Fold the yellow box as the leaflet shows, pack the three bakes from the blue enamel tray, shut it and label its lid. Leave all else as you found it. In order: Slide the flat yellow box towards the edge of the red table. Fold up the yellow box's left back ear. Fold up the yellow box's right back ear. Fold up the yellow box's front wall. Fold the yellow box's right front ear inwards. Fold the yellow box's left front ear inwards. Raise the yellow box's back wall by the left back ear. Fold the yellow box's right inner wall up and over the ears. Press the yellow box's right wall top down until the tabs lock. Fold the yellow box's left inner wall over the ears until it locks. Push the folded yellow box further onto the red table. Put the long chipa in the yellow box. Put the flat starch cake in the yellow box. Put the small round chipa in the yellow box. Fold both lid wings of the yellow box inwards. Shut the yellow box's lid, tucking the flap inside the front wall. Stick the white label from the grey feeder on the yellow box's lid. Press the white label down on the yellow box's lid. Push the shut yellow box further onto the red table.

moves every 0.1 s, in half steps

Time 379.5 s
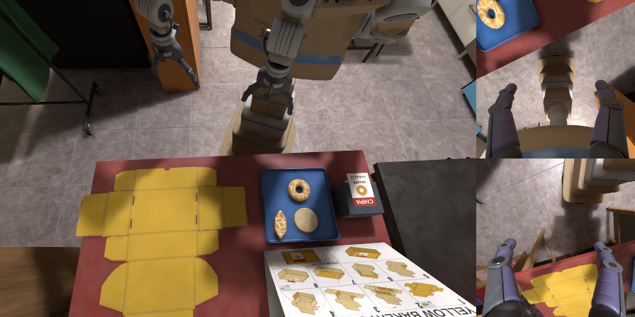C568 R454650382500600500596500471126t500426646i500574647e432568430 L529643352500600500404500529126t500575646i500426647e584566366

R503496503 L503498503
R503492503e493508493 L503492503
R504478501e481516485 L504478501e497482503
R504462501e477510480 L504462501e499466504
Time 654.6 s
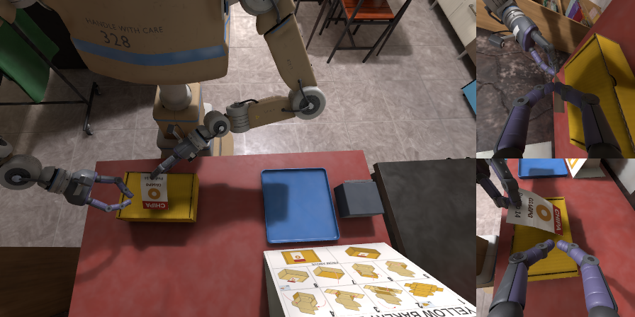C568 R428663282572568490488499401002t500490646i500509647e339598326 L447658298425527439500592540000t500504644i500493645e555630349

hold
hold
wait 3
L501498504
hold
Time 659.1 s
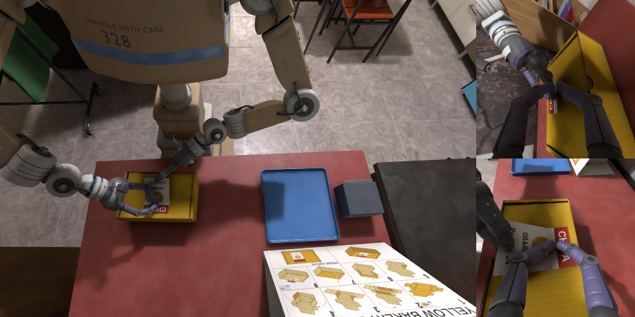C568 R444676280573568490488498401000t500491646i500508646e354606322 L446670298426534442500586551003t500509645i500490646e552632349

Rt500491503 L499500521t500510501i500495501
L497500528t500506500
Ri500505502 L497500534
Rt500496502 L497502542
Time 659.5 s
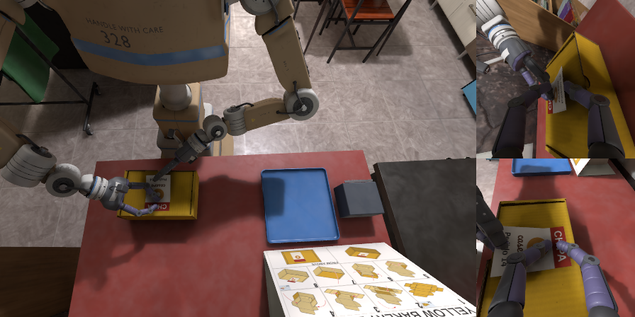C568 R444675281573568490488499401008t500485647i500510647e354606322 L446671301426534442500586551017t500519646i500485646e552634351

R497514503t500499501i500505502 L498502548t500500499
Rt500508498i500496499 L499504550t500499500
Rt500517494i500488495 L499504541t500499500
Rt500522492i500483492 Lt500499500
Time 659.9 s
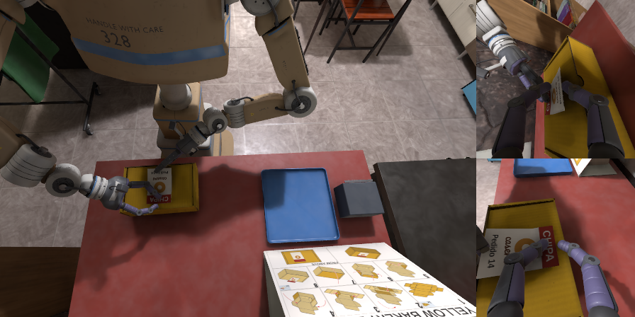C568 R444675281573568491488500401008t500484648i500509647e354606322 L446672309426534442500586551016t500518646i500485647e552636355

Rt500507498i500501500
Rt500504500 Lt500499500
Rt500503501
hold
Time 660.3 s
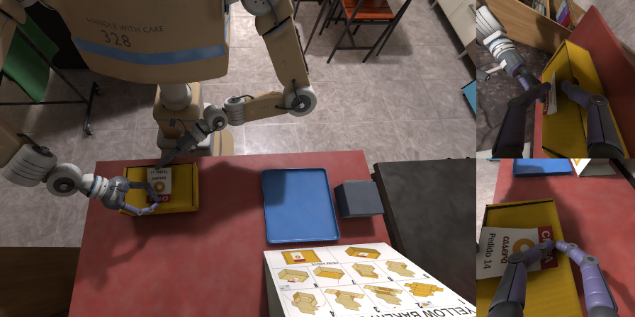C568 R444675281573568491488499401001t500490646i500508646e354606322 L446672311426534442500586551015t500517646i500485647e553637356

hold
L500500497
hold
L500498500
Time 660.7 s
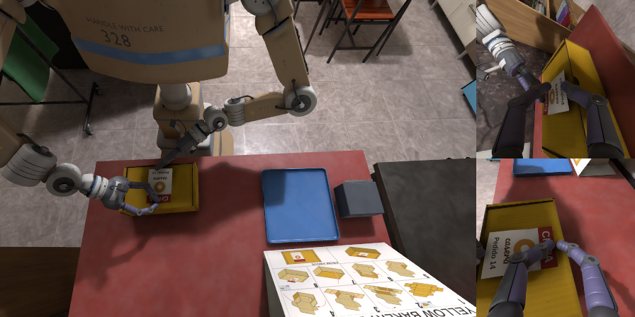C568 R444675281573568491488499401002t500490646i500509646e354606322 L446672310426534442500586551014t500516646i500485647e553636356

hold
Rt500501500
hold
hold
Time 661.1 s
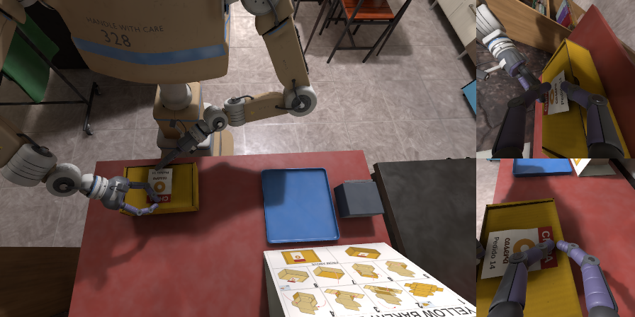C568 R444675281573568491488499401002t500490646i500509646e354606322 L446672310426534442500586551014t500516646i500485647e553636356

hold
L499498510
L499498518
L499498521
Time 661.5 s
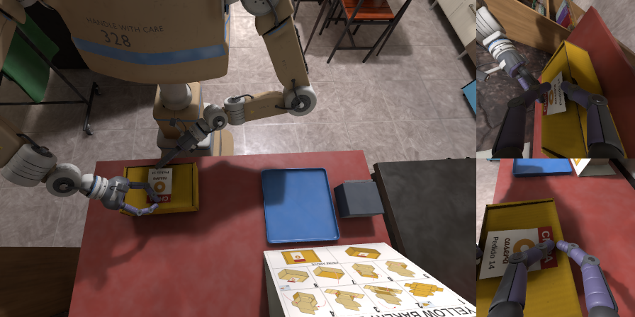C568 R444675281573568491488499401003t500490646i500509646e354606322 L446672311426534442500586551014t500516646i500485647e553637357

L497498520
hold
L499498504
hold
hold
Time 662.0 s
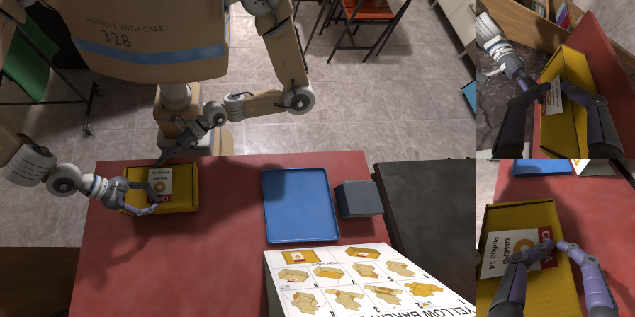C568 R444675281573568491488499401003t500490646i500509646e354606322 L445672314426534442500586551014t500516646i500485647e552638358

hold
L500498503
hold
L500498503
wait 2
L506494503
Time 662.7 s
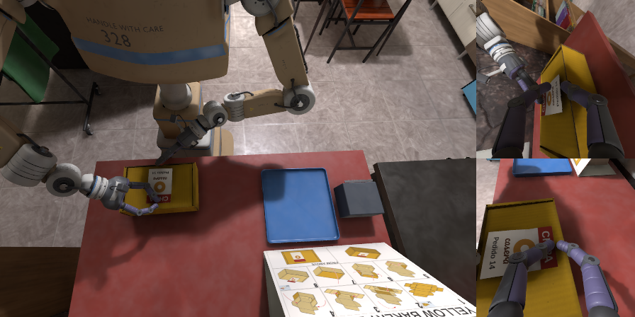C568 R444675281573568491488499401003t500490646i500509646e354606322 L445672314426534442500586551014t500516646i500485647e553638358

L516490504503500500500e514488494
L525486503504498501500e524480496
L534484500508496500500
L541490493523492500500
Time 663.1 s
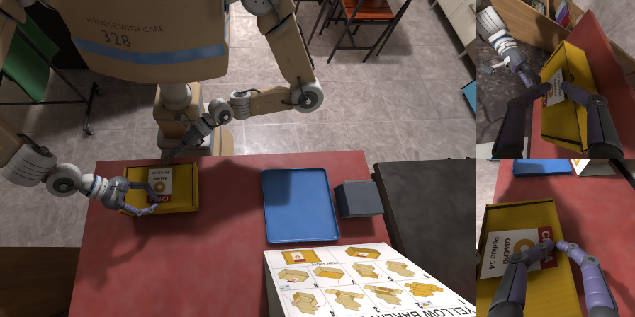C568 R444675281573568491488499401002t500490646i500509646e354606322 L451670315427537443499583556014t500516646i500485647e557634358

L545498480537488503500
R497512500499496504500 L541508473537488503500
R500510500499490504500 L532516473530492501500
R503508500499488504500 L520520480517496500500
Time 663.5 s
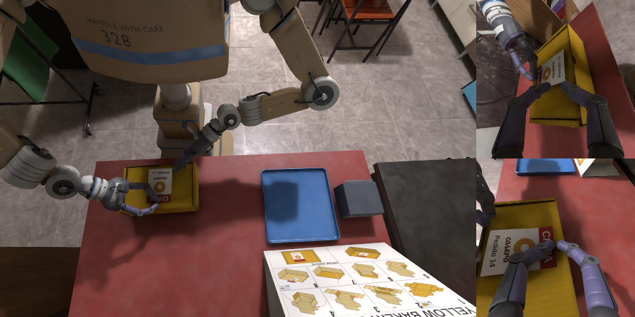C568 R445675281573568494493499400002t500490646i500509646e356605321 L459672309430549448493568573014t500516646i500485647e563626354

R503506503500488503500 L511520489506498500500
R502506513t500501501 L503512497
R500506523
R496506535
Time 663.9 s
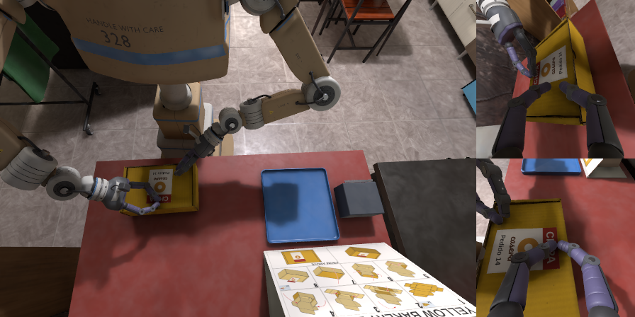C568 R445675283573569497497499400000t500494645i500510647e357604321 L460674308430550448492567574012t500514646i500485647e564625353

R493506544t500497502i500499500
R493508550t500496501 Lt500503501
R493510552i500491498e482506507
R495510557t500499499i500484496e480504509 L501502501t500504501
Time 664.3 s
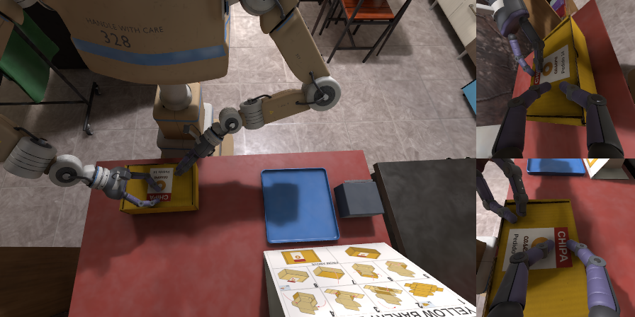C568 R444675290573569495496496400020t500490647i500527651e351605323 L460674308430550448492566574012t500514646i500485647e564625353

R495512557i500477494
R492512554i500476492
R495512554i500477492 Lt500505501
R495512557i500477491
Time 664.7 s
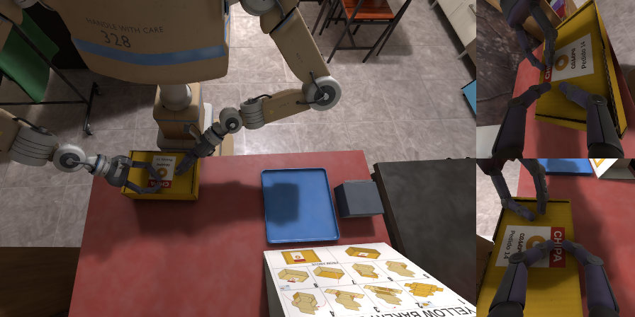C568 R443675299573569495496496400010t500490646i500517649e346607325 L460674308430550448492566574012t500513645i500485647e564625354

R496512550t500499500i500477491 L500504500t500506502
R499510521i500478491 Lt500507503
R503510489t500498500
R504508465
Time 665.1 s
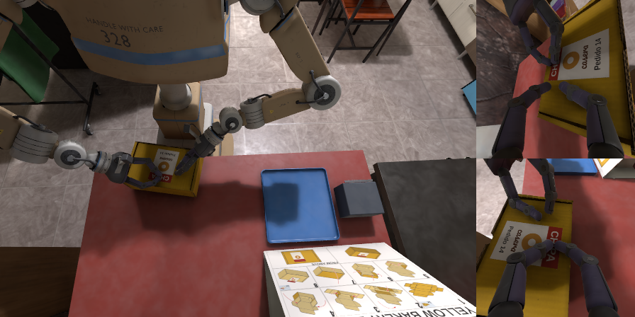C568 R443675301573568497497499400000t500487646i500501643e345607326 L460674308430550448492567574012t500513645i500485647e564625354

R504508453i500494497 Lt500508503
R502508449i500508503e531490483
R502508449i500513505 Lt500509503
R501506448t500505499i500512504 Lt500509503
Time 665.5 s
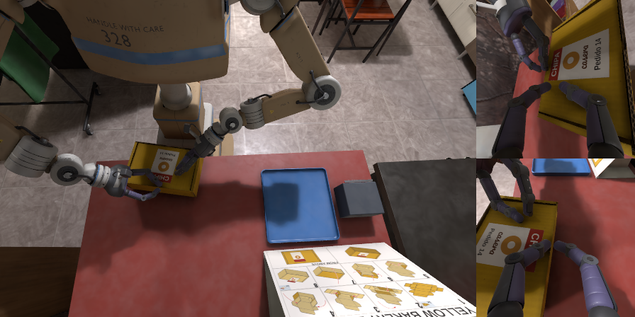C568 R445675291573568498498500400007t500484647i500507645e351605323 L460674308430549448492567574012t500514645i500485647e564625353

R500500452t500502499i500510502 L500502503t500513503i500497500
R498476470 L501486507
R490442496t500496500i500506501 L507466513t500516503i500495500
R456436513497500500500t500496500 L523456520493502499500t500514502
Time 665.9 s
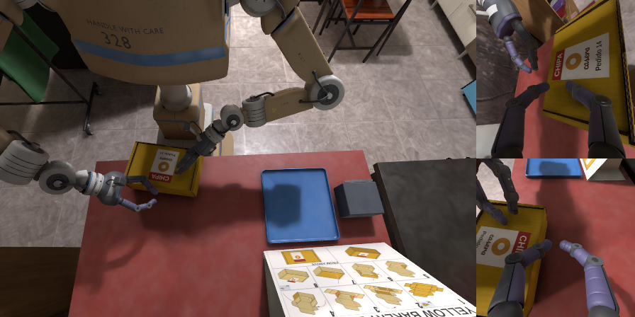C568 R443669285572569497497499400014t500485646i500515647e352602321 L462670309431550448493567574029t500527648i500482647e565624354

R425448525t500495500i500505500e428466522 L538458518487504499500t500503499i500495500
R405460528e420464530 L554466514482506499500t500496498
R397464528t500495500i500505500 L565470511479508499500t500496498i500495500
R394464528 L571472511477508500500
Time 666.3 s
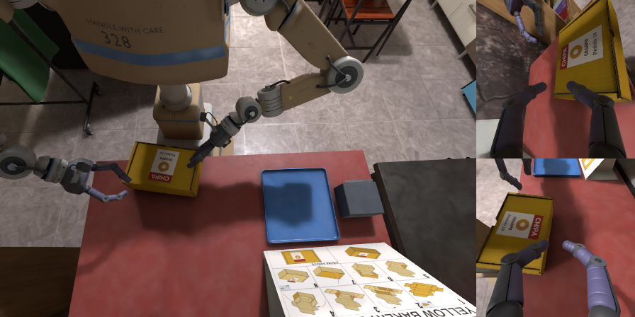C568 R426661290572569496497498400022t500480646i500519646e335595328 L472663311429545445496575566032t500526647i500477647e575616362

R396462526t500496500i500504500 L571472511477508500500t500501500i500495500
R404466526 L567476509479506499500i500497500
R420472522t500498500i500502500 L554478508483506500500t500502500i500497500
R442480516 L540484505486504500500
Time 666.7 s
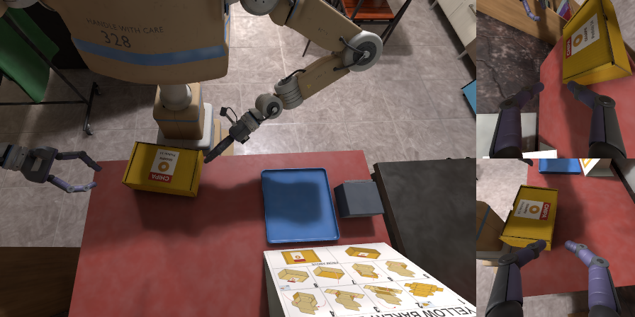C568 R404654295572569496497498400030t500476646i500523647e321590339 L487658313426536443500584554038t500528646i500473647e583605371

R462486510i500501500 L525490503490502501500
R480492506 L514496503
hold
hold
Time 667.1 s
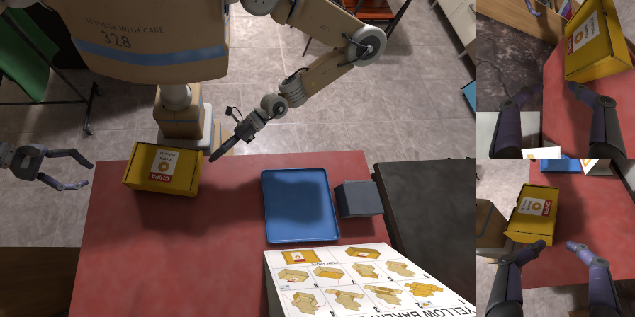C568 R401653296572569497497498400031t500476646i500524647e318588342 L490657313426534442500586551039t500528646i500472647e584603374

hold
R511502508500502500500i500499500
R524506515500504500500t500501500
R537512522500506500500t500505499i500493498
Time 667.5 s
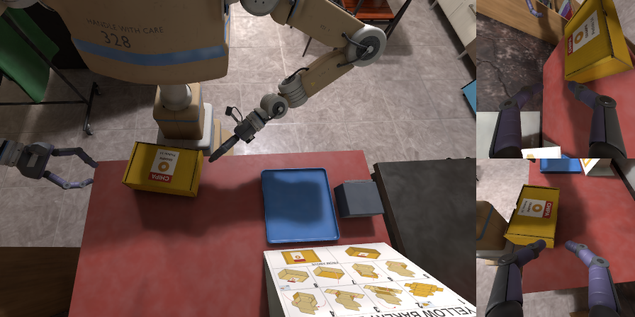C568 R404654298572569496495498400030t500476646i500523647e319589342 L489657313426534442500586551039t500528646i500472647e584603374

R548516528500508500500t500505500i500496500e510512490
R564522535500510500500t500507498i500489497
R575526540500512500500t500503501i500498501
R580528545499514499500t500504499i500494498
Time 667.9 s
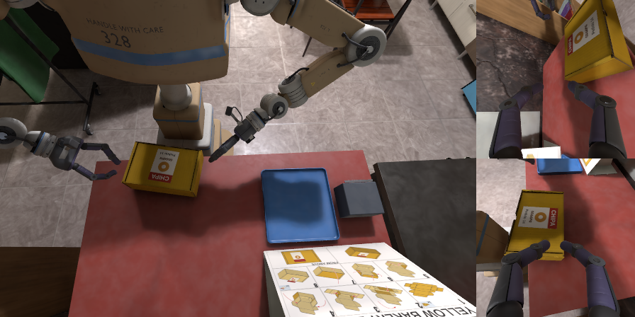C568 R418660305571569491488499401016t500483645i500515645e322594339 L489657313426534442500586551039t500528646i500472647e584603374

R581528546497514500500t500510497i500486495 L497498503t500499500i500501500
R580528545499514501500t500501500i500499500 L482504507507504499500t500495499i500506499
R578528540500514500500t500506498i500492497 L466510512514506497500t500496500i500504500
R571534531500510500500t500499503i500504504e555542473 L459512513518506498500t500493498i500510497e488514469
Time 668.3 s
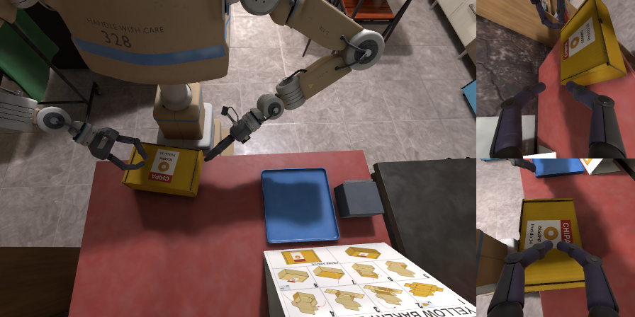C568 R436666313570570484479499402003t500489644i500508643e331603333 L485659315425539447502582557032t500524646i500476646e584604372

R561538521499506499500t500502500i500498500e555540478 L456512516517506500500t500498500i500502500e486514466
R550540510499504499500t500508496i500488495 L456514516518508498500t500495499i500507498e483516466
R537538503t500502500i500498500 L456514516518508498500t500499501i500500501e481520468
R517530500t500509497i500488495 L458514514518506498500t500495499i500507499e480520466
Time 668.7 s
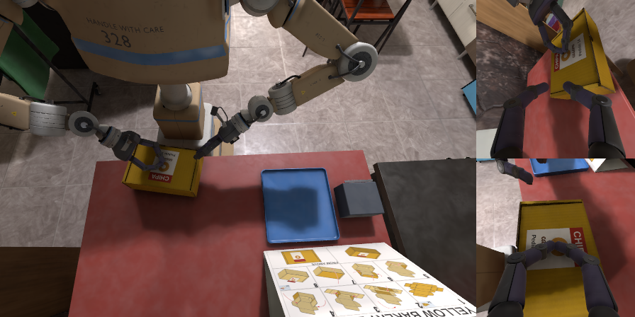C568 R446675314570569482476498403000t500491644i500506644e341611330 L476663318422545456505574567022t500520645i500481645e580608365

R501520501t500496502i500505503 L458514514516506498500t500499501i500500502
R497510503t500499500i500501501 L462516513513506498500t500495498i500507498
R497504503t500499501i500500501 L468518510511506500500t500499501i500500501
R497492509t500506498i500489495 L475522506507504499500t500496499i500507498
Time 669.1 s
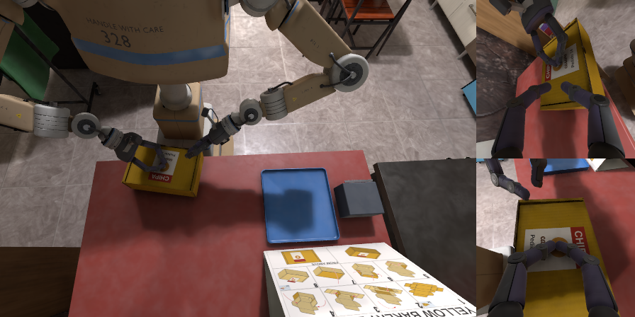C568 R446676314570569481476498403000t500492644i500507645e342613331 L469667320421549463508568573015t500517645i500485645e576612359

R499482518t500512495i500481491 L480524503t500499502i500499502
R502482530i500483491 L484526504501500499500t500496499i500507498
R503492540t500510496i500486494 L489524503t500502501i500498501
R503500534t500497502i500505503 L493516504t500501500i500498501
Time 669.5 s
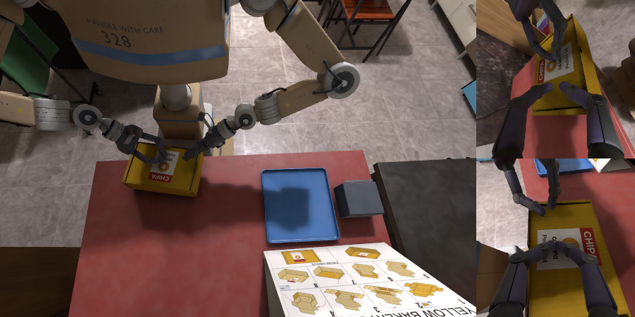C568 R446674320570569482476498403000t500493644i500505644e342613331 L466672320421550464508567574010t500515645i500488645e573617358

hold
hold
hold
R499502507i500501500 L499502501
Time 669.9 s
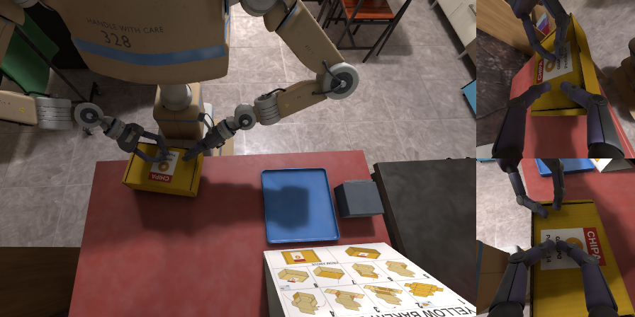C568 R446674321570569482476498403002t500490646i500509647e342614331 L466673320421550464508567574014t500516646i500485647e572617358

R499506513 L497506500
R499510513 L497508500
R499514507 L499508501
L500506503t500501501
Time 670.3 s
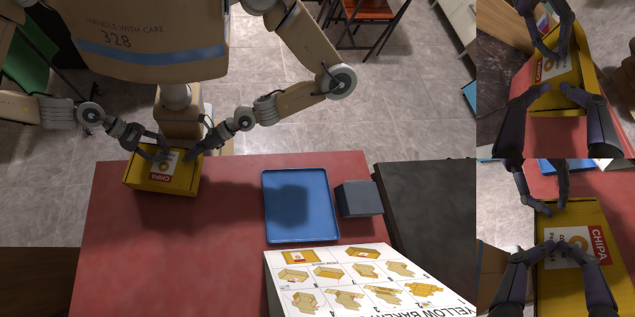C568 R446676323570569481476498403002t500491646i500509646e341616333 L466674320421550464508567574012t500514645i500485647e572618357

R497508503500500500500
hold
Lt500504501
hold
Rt500499501 Lt500505502
R497508500 L500504500t500506502
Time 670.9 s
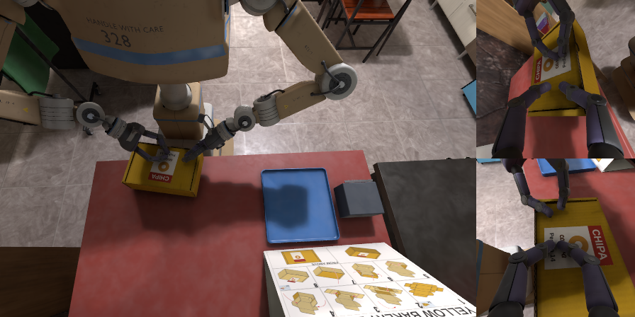C568 R446676323571568481476498403002t500491646i500509646e341616333 L466674320421550464509566574011t500513645i500485647e572618357

R497508494501498501500t500498501 L500504494499498501500
R497506483500496503500 L498504487499496501500t500507502
R497506472500494503500i500500501 L497504477497492500500
R498508462499492501500 L498504470499490499500
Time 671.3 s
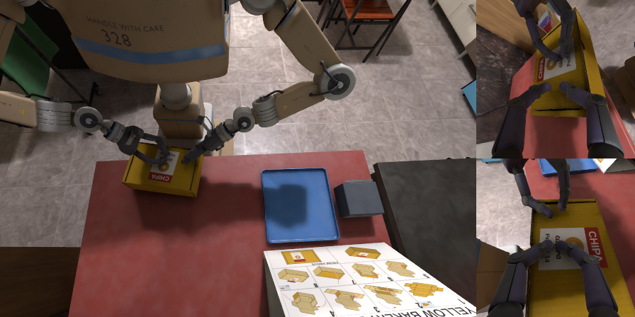C568 R446676320571568484479499402005t500487647i500509647e341615332 L465674318422549462506567574013t500514645i500485647e571619357

R495508459499492501500t500502500 L501506467499490499500t500507502
R494508458500492503500t500504499 L500506466499490499500
R494510458499492504500t500505499 L500506466499490499500
R495510459497492503500t500507498 L501506467499490499500
